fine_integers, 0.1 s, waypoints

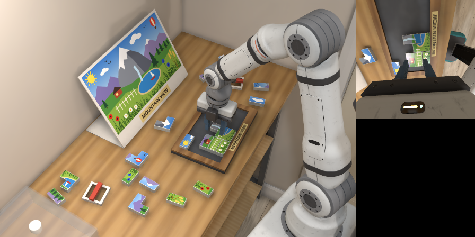R 449 -68 86, 0 0 -100, -97 -24 0, 39. Base. Camera -88 724 1136, 45 -52 -73, -75 -66 0
44910,-6760,8605,24686,-19395,22,3871,0,0,0

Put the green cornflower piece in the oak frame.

47466,-558,8605,24739,-19346,-21,3870,58,0,-2
